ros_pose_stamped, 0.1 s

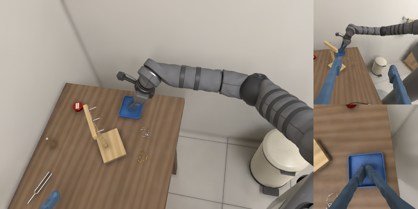R 695 -138 26, 33 27 -91, 64 -77 0, 0. L 380 220 347, 18 -90 -39, -98 -20 1, 124. Camera 154 116 957, 43 -30 -85, -68 -73 -9
right_pose: {position: {x: 0.6950, y: -0.1382, z: 0.0257}, orientation: {x: -0.918, y: -0.331, z: -0.205, w: 0.073}}
right_gripper: {position: 0.0000}
left_pose: {position: {x: 0.3801, y: 0.2203, z: 0.3473}, orientation: {x: 0.646, y: -0.527, z: 0.425, w: 0.352}}
left_gripper: {position: 0.1240}

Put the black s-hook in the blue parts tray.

right_pose: {position: {x: 0.6950, y: -0.1382, z: 0.0254}, orientation: {x: -0.918, y: -0.330, z: -0.207, w: 0.076}}
right_gripper: {position: 0.0200}
